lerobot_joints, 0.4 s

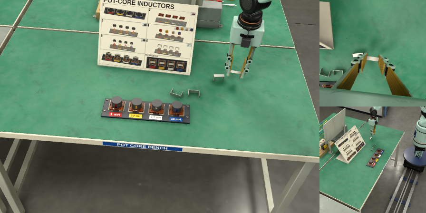R joints -18 41 102 0 36 44, 772 248 69, 0 1 -100, -44 -90 -1, 45. Torso joints 53. Base. Camera -243 921 1065, 65 -22 -73, -27 -96 5
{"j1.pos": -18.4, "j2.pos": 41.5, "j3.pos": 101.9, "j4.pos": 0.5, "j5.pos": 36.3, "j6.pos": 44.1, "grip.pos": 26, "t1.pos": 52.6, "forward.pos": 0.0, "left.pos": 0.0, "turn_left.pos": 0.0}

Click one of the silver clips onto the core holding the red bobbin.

{"j1.pos": -24.0, "j2.pos": 39.8, "j3.pos": 96.4, "j4.pos": 0.1, "j5.pos": 43.9, "j6.pos": 49.0, "grip.pos": 18, "t1.pos": 52.6, "forward.pos": 0.1, "left.pos": 0.0, "turn_left.pos": 0.0}
